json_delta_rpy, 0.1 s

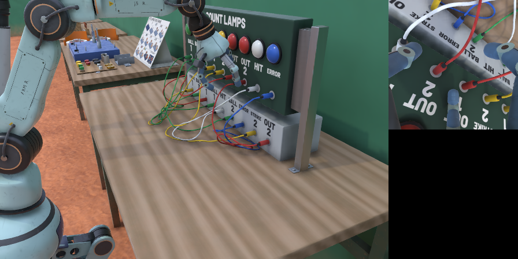R 598 -125 200, 44 0 -90, -11 99 -5, 88, tips 0 -53 147, 45 26 147, -45 26 147. Base. Camera 148 -921 473, 35 83 -43, 91 -41 -3

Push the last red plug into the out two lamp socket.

{"arm": {"position": {"x": -18.6, "y": -8.9, "z": 0.3}, "rotation": {"roll": 0.1, "pitch": 1.6, "yaw": -0.3}, "grip": 0.63, "middle": {"middle_x": 1.7, "middle_y": -0.8, "middle_z": 0.3}}}
